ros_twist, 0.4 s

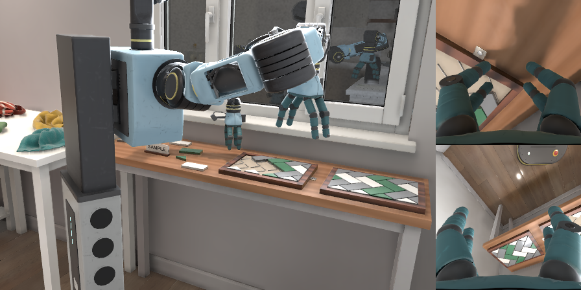R 353 -312 275, 0 0 -100, 0 100 0, 112, tips 19 -66 131, 19 66 131, -19 66 131, -19 -66 131. L 521 235 62, -1 -5 -100, 43 90 -5, 50, tips 19 33 131, 19 -33 131, -19 -33 131, -19 33 131. Base. Camera -346 -1018 506, 51 81 -28, 85 -53 3

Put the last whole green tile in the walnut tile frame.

right_twist: {linear: {x: 0.000, y: 0.001, z: 0.000}, angular: {x: 0.00, y: 0.00, z: 0.00}}
right_gripper: {position: 0.112}
right_thumb: {thumb_x: 0.000, thumb_y: 0.000, thumb_z: 0.000}
right_index: {index_x: 0.000, index_y: 0.000, index_z: 0.000}
right_middle: {middle_x: 0.000, middle_y: 0.000, middle_z: 0.000}
right_ring: {ring_x: 0.000, ring_y: 0.000, ring_z: 0.000}
left_twist: {linear: {x: -0.148, y: 0.198, z: -0.009}, angular: {x: 0.06, y: -0.03, z: -0.41}}
left_gripper: {position: 0.050}
left_thumb: {thumb_x: 0.000, thumb_y: 0.000, thumb_z: 0.000}
left_index: {index_x: 0.000, index_y: 0.000, index_z: 0.000}
left_middle: {middle_x: 0.000, middle_y: 0.000, middle_z: 0.000}
left_ring: {ring_x: 0.000, ring_y: 0.000, ring_z: 0.000}
cmd_vel: {linear: {x: 0.000, y: 0.000}, angular: {z: 0.000}}
